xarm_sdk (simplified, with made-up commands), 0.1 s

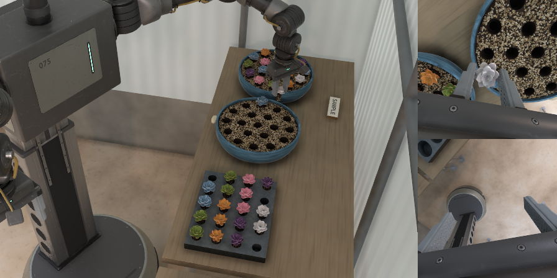R 481 -411 485, 0 0 -100, 0 -100 0, 110. L 407 663 153, 0 0 -100, -29 -96 0, 35. Base. Camera 1128 -640 1289, -45 57 -69, 77 64 2
right.set_servo_cartesian([481.4, -410.8, 484.8, 180.0, 0.0, 0.0])
right.set_gripper_position(850)
left.set_servo_cartesian([406.5, 662.7, 152.9, 180.0, 0.1, -17.1])
left.set_gripper_position(273)
base.move(0.0, 0.0, 0.0)

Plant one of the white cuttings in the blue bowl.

right.set_servo_cartesian([481.5, -410.9, 484.7, 180.0, 0.0, 0.0])
left.set_servo_cartesian([406.7, 662.7, 126.6, 180.0, 0.1, -17.1])
left.set_gripper_position(266)
